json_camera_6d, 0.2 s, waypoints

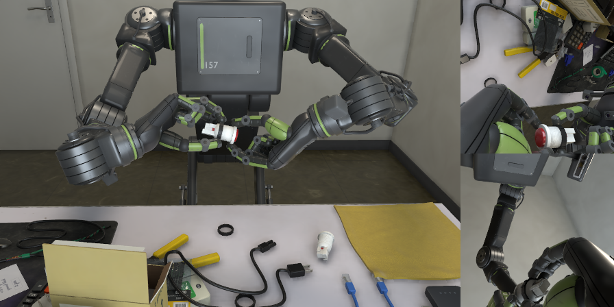R -25 -39 696, 97 20 13, 12 -89 44, 27, tips 16 26 124, 23 67 125, 6 68 125, -10 43 56, -22 42 51. L 10 -30 699, -89 -26 37, 20 -96 -18, 15, tips 16 -25 124, 15 -66 125, 7 -45 63, -10 -43 56, -22 -42 51. Camera 499, 1 -91 -42
{"right": {"position": [-0.025, -0.039, 0.696], "rotation": [-0.202, 0.416, 0.887, 0.121, -0.888, 0.444], "gripper": 0.027, "thumb": [0.016, 0.026, 0.124], "index": [0.023, 0.067, 0.125], "middle": [0.006, 0.068, 0.125], "ring": [-0.010, 0.043, 0.056], "little": [-0.022, 0.042, 0.051]}, "left": {"position": [0.010, -0.030, 0.699], "rotation": [-0.405, 0.081, -0.911, 0.203, -0.963, -0.176], "gripper": 0.015, "thumb": [0.016, -0.025, 0.124], "index": [0.015, -0.066, 0.125], "middle": [0.007, -0.045, 0.063], "ring": [-0.010, -0.043, 0.056], "little": [-0.022, -0.042, 0.051]}}

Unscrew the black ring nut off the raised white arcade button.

{"right": {"position": [-0.027, -0.039, 0.695], "rotation": [-0.190, 0.363, 0.912, 0.135, -0.911, 0.390], "gripper": 0.029, "thumb": [0.016, 0.024, 0.124], "index": [0.023, 0.069, 0.125], "middle": [0.006, 0.071, 0.125], "ring": [-0.010, 0.042, 0.056], "little": [-0.021, 0.042, 0.052]}, "left": {"position": [0.011, -0.031, 0.699], "rotation": [-0.393, 0.032, -0.919, 0.199, -0.973, -0.119], "gripper": 0.000, "thumb": [0.017, -0.049, 0.117], "index": [0.019, -0.042, 0.117], "middle": [0.007, -0.045, 0.062], "ring": [-0.011, -0.043, 0.056], "little": [-0.022, -0.042, 0.051]}}
